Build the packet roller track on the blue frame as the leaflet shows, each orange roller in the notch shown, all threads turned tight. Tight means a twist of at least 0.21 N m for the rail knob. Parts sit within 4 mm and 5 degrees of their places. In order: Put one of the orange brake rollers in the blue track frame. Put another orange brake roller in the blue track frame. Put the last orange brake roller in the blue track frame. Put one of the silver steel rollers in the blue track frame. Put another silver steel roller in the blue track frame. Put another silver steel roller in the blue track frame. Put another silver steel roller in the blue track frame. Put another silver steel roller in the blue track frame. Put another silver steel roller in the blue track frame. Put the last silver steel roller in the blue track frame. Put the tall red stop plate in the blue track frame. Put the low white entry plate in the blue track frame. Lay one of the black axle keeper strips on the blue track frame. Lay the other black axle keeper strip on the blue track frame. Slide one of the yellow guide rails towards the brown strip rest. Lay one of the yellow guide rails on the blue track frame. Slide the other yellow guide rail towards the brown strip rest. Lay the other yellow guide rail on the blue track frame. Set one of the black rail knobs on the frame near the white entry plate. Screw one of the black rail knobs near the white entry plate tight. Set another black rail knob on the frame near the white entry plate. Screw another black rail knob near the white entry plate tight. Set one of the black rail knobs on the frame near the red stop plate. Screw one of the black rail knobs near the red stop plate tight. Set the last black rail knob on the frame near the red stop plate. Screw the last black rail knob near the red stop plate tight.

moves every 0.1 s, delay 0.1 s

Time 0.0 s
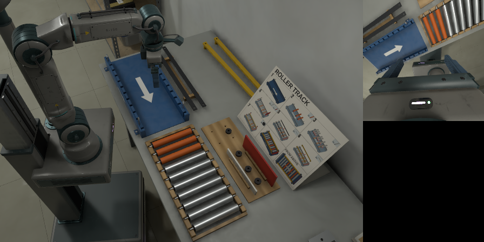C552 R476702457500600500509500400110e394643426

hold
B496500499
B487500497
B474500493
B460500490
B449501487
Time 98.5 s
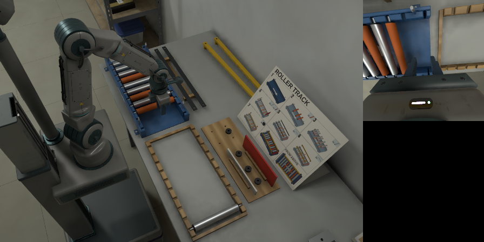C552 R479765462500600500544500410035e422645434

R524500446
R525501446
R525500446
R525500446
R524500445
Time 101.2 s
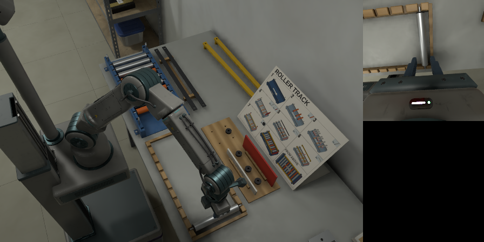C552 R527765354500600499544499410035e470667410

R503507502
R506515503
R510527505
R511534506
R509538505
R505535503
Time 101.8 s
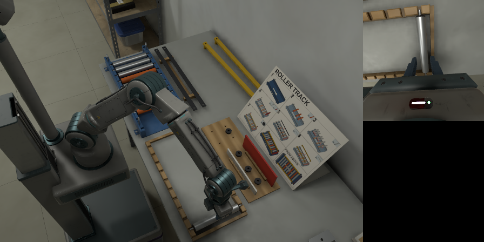C552 R530775356499600499544500410035e475672410

R502529501
R500521500
R500512500
hold
hold
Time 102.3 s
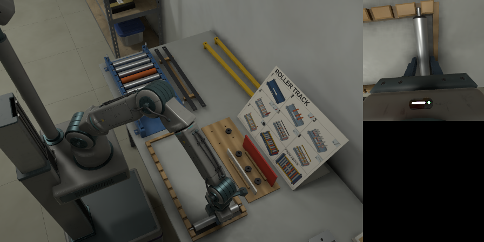C552 R532788357499600499544499410035e480678408

R500500500500500500479
hold
hold
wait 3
R500491500
R500481500
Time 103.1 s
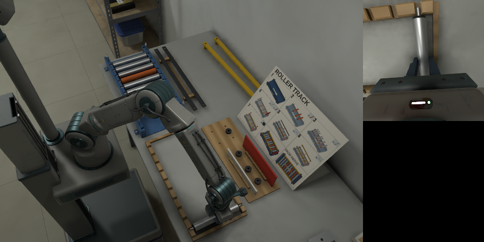C552 R532788357499600499544499410027e480678408

R499465501e489485508
R498456503e485481511
R495453510
R491459519
R484470531
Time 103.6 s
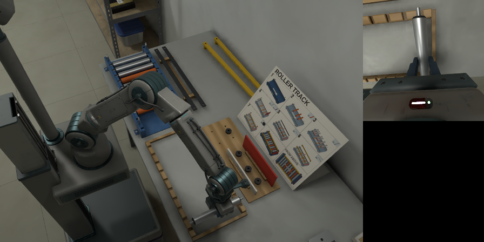C552 R531772358500600499544499410027e474670412

R479482542
R475492550
R474497553
R473499554
R474499554e468483521
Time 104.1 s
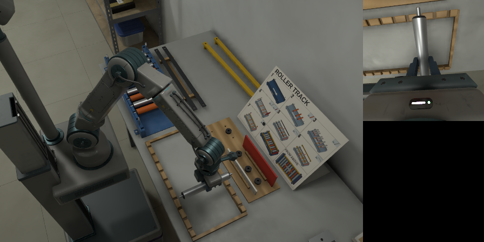C552 R519763382500600499544499410027e455656425

R473499554e468485519
R473500554
R473500554
R474499553
R474499554
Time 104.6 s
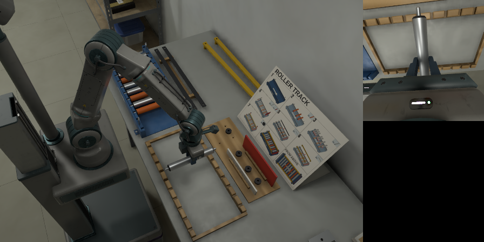C552 R506763410500600499544499410027e439649432

R473499554
R473499554
R473499553
R473499554
R474500554
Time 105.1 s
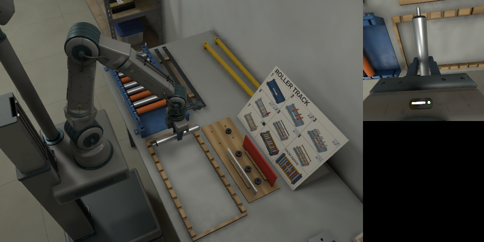C552 R492763437500600499544499410027e426645432

R474500554
R474499553
R473499553
R474500552
R478504545501500500500
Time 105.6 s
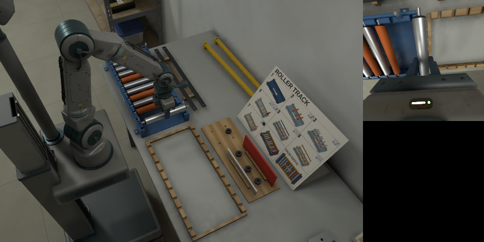C552 R479763465500600499544499410027e421645435

R483510535
R490521521
R495531511e512508529
R499533503e514510528
R500529501
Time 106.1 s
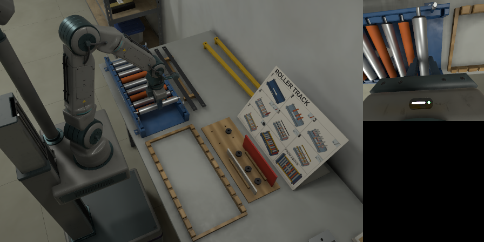C552 R473771478500600500544499410027e424647444

R500521499
R500514499
R500507500
R500503500
hold
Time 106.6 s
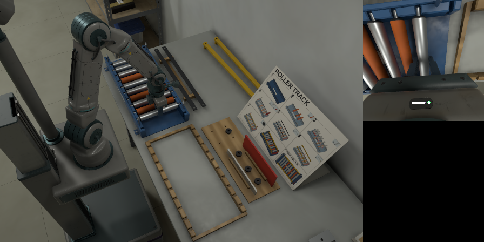C552 R473782478500600500544499410027e429650452

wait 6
R500500499
hold
hold
hold
R500500500500500500510
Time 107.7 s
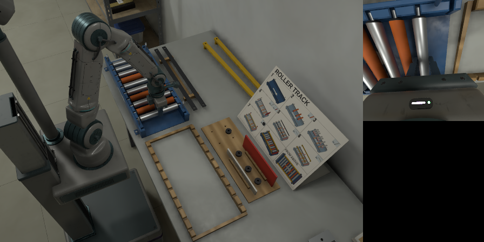C552 R473782478500600500544499410027e429651452

R500500500500500500508
hold
hold
R500496500
R500488500
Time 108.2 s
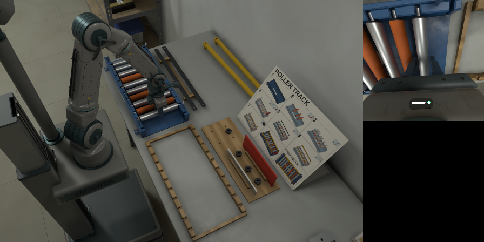C552 R473782478500600500544499410035e429651452

R500476500
R500465499
R504460497500502500500
R510461494500505500500
R519469489500508500500
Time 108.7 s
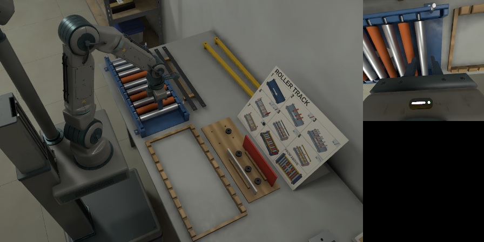C552 R474767477500600500542500409035e423646443

R529480484500512500500
R537489479500516500497
R542494477500518500500
R543496475500519500500
R544497474500519500500
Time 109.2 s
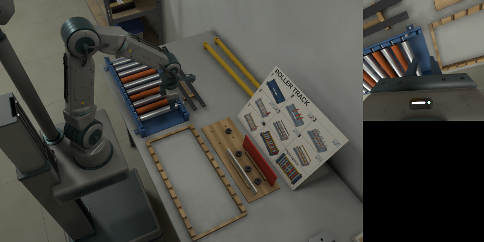C552 R493759466500600500515500401032e427647441

R544497474499520500500
R544497475499520500500
R544496475500519500500
R544496474500519499500e527513513
R544496474500520499497
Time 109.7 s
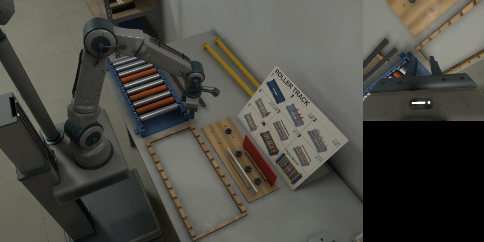C552 R513757454500600500484500401032e437651446

R544497475500520499500
R544497475500520500500
R544497474500519500500
R544496475500519500500
R544496474500519499500
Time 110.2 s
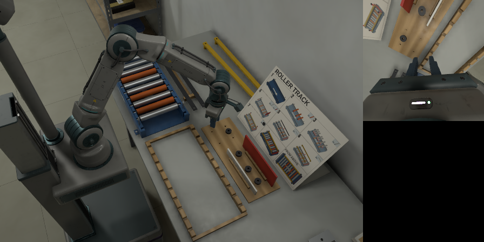C552 R535755441500600499451499413029e453659450

R544496475500519499500
R544497475500519499500
R544497475500520500497
R544497474500520500500
R542497476500519499500
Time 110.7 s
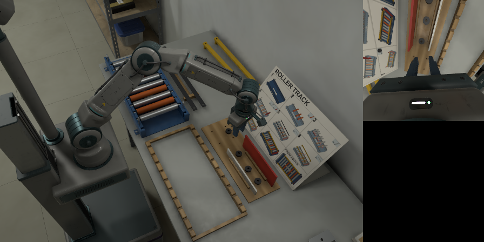C552 R558753428499600499424499435026e472673448

R539497477500517499500
R532497482500514499500
R522498487500509499500
R513499493500505499500
R506499497500503500500
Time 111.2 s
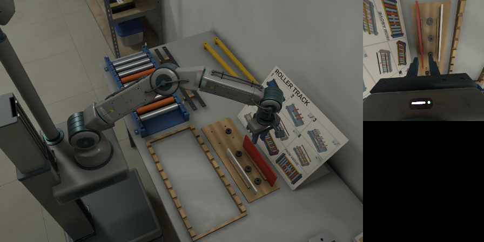C552 R574752419500600499411499455026e487688439

R503500499
hold
R500500500
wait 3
R502506496
R504515493
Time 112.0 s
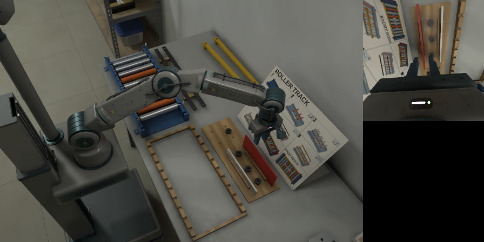C552 R575752418500600499410499457026e489690437

R507527489
R508534488500499500500
R506538490
R504535494
R501528498
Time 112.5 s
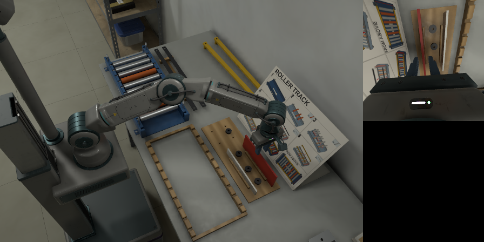C552 R578766414500600499410499456026e493697435

R500522499e503509505
R500512500
hold
R500500500
R500500500500500500474
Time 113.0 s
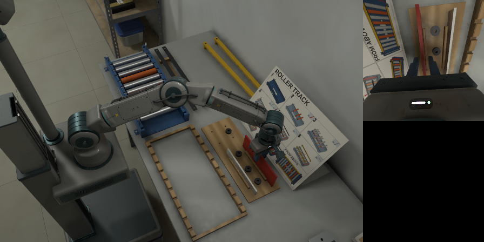C552 R578775413500600499410499456026e494700436

hold
hold
hold
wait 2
R499491500
R499481500
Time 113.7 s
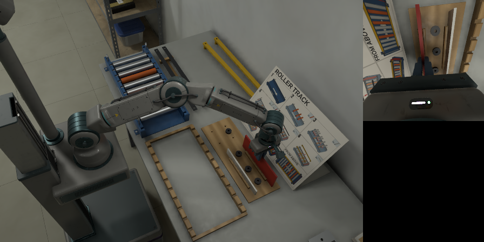C552 R578775413500600499410499456005e494701436

R500465500
R499455500
R494449502500498500500
R487452506500494500500
R478463512500490500500
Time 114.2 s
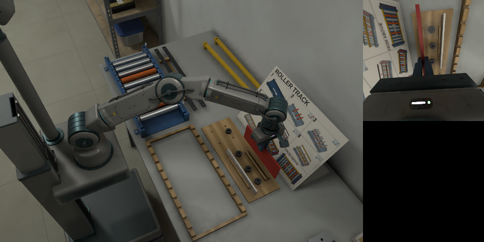C552 R576753414500600499412499453005e490691435

R469476516500486500500
R462489520500483500500
R457495522500481500500
R455499524500480501500e460464519
R454499524500479501500e460467515
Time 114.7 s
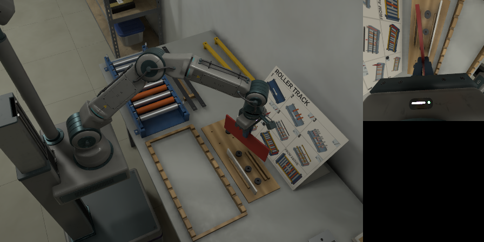C552 R559747423501600499427500432005e476675443

R454499523500479501500
R455499523500479501500
R455499523500480500500
R455500523500480500500
R454499523500480501500
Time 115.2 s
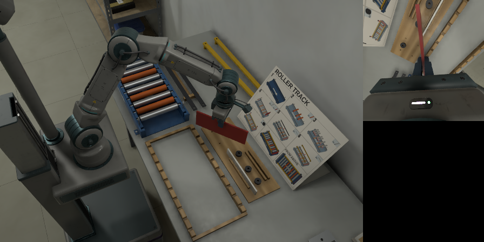C552 R536747435501600499456500410005e455659446

R455499523500479501500
R455500524500479501500
R455500523500480500500
R455499523500480500500
R455499523500480501500
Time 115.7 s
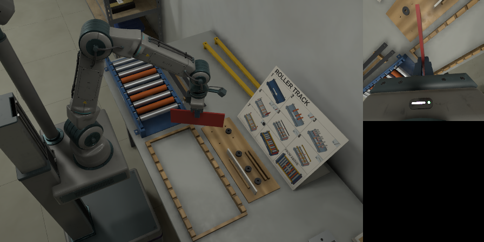C552 R511747448501600499495500400005e432648439

R455499524500480501500
R455500523500480501500
R455499523500480500500
R458500522500480500500
R464504519500483500500
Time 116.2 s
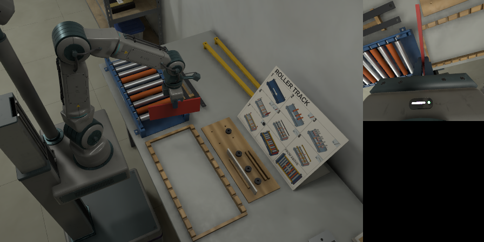C552 R490747459501600500527499404005e421644431

R472510514500487501500
R482521509500492501500
R490530505500496501500
R496530503
R499521501
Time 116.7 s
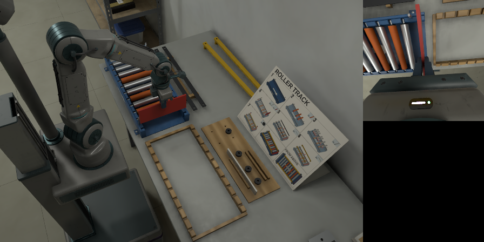C552 R479756465500600499543499410005e418644430

R500511500
R500506499
hold
hold
hold
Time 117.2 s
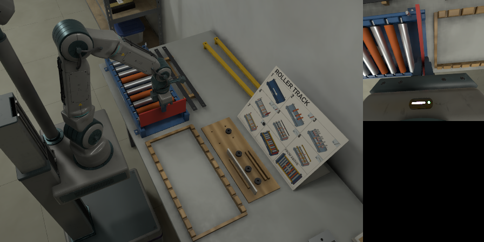C552 R479761465500600499543500410005e421644434

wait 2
R500501500
R500503500500499500500
R500505500
R501506500
R501506500
R500506500
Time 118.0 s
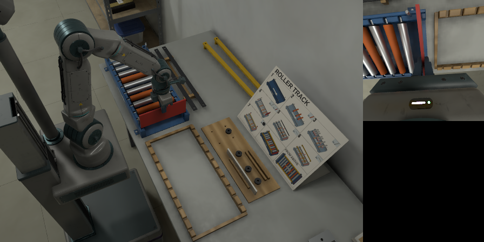C552 R479763465500600499544500410005e422645436

R500505500
R500505499
R500506500
R500506500
R500506500
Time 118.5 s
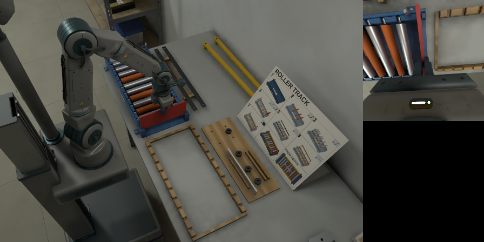C552 R480766465500600500544500410005e423645437

R500505499
R500505499
R500505500
R500506500
R500506500
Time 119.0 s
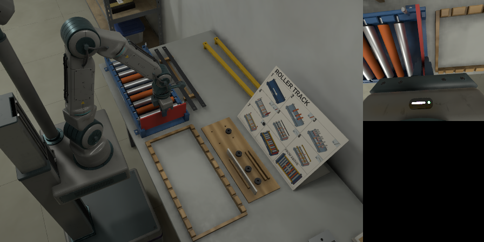C552 R479769465500600500544500410005e425646439

R500506500
R500504500
hold
R500500500500500500500
R500500500
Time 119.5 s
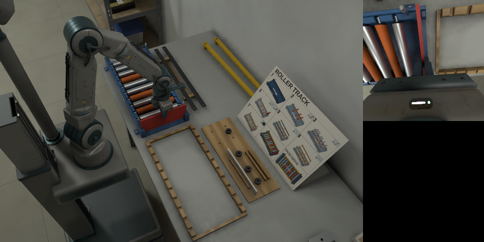C552 R479772465500600500544500410005e426646441

R500500500500500500517
hold
hold
R500495500
R500487500
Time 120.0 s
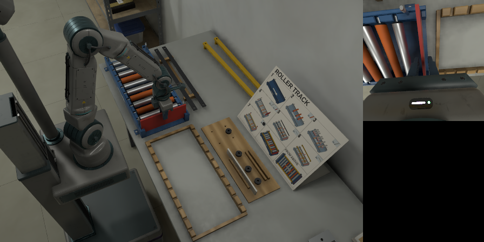C552 R479772465500600500544500410022e426646441

R502479498500501500500
R505475496500503500500
R512478492500507500500
R518485487500511500500
R526493482500515500500
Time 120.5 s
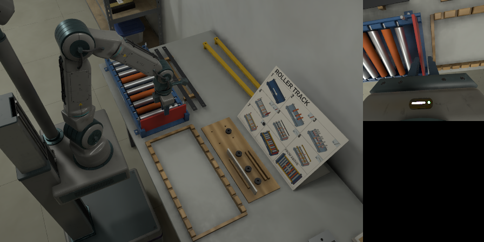C552 R483761462500600500538500407022e422645435

R531498479500517500500
R534500477500519500500e517506514
R534501477500520500500
R534500477500520500500
R535500476500520500500
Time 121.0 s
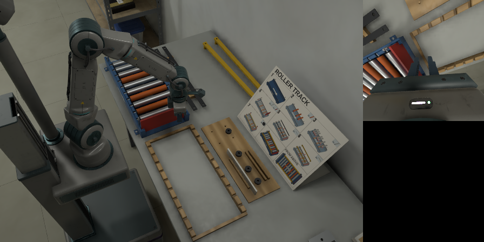C552 R500760450500600500503500400022e431648440

R535500476500520500500
R534501477500520499500
R534501476499520499500
R534500476500519500500
R534500477500519500500
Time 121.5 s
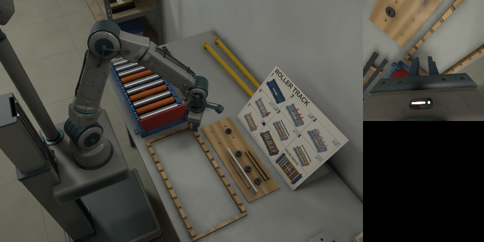C552 R516761439500600499472499404022e441652444

R534500476500520499500
R534500477500520499500
R534500477500520500500
R535501477500520500500
R534501476500520500500
